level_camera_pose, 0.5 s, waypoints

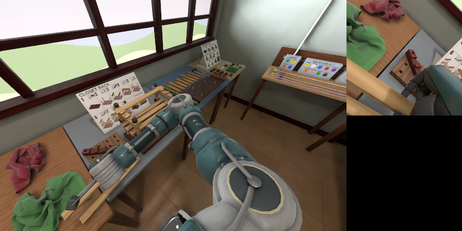R -294 542 181, -5 100 2, -83 -6 55, 12, tips 15 31 124, 16 70 125, 7 45 63, -10 43 56, -22 42 50. Base. Camera 671, 0 70 71, 100 0 0
R427635295495600502417494555012t500500500i500500500m500500500r500500500l500500500 B500500500

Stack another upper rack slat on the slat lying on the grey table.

R428651294495600502416494555000t501512496i501488497m500499500r500499500
